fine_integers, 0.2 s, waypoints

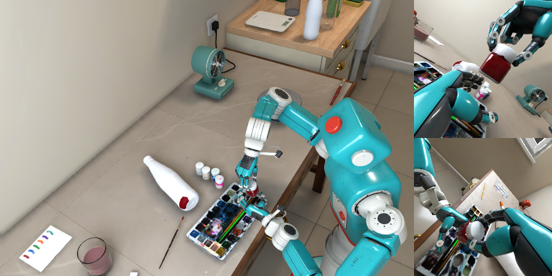R 354 -68 164, -12 9 -99, 78 63 -4, 25, tips 10 13 82, 15 49 83, 4 48 82, -6 28 39, -14 26 36. L 344 -85 99, -18 -98 8, -98 17 -7, 52, tips 0 -2 81, 12 -65 82, 3 -63 82, -9 -63 80, -18 -63 71. Camera 547 554 966, -9 -72 -69, -98 19 -7
35358,-6763,16383,-12933,-27031,-396,2522,1015,1310,8198,1522,4857,8258,417,4785,8236,-623,2777,3908,-1429,2648,3566,34394,-8493,9943,9871,-12655,11623,5212,-7,-210,8063,1185,-6517,8215,307,-6306,8236,-856,-6260,8050,-1836,-6274,7063

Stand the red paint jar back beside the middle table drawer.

35316,-6748,16428,-12928,-27030,-388,877,1215,3610,7498,1422,3657,7958,417,3785,7936,-623,2777,3809,-1429,2748,3466,34386,-8473,9942,9879,-12660,11618,5178,-77,-212,8045,1165,-6499,8216,226,-6306,8237,-860,-6244,8051,-1846,-6376,7012
